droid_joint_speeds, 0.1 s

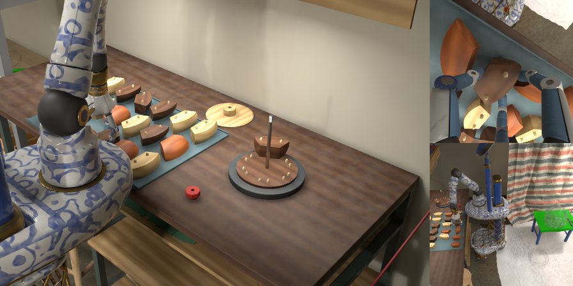R joints -24 30 20 133 -29 21 -21, 319 221 49, 0 0 -100, 0 100 0, 59, tips 0 -42 146, 29 20 145, -29 19 145. Torso joints 578. Base. Camera -479 -956 918, 62 56 -54, 67 -74 1

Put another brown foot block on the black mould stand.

[0.33, -0.34, 0.35, 0.02, 0.28, 0.34, -0.27, 0.69, 0.000, 0.000, 0.000, 0.000, 0.000, 0.000, 0.000, 0.000, 0.000, 0.000, 0.000, 0.000, 0.00]
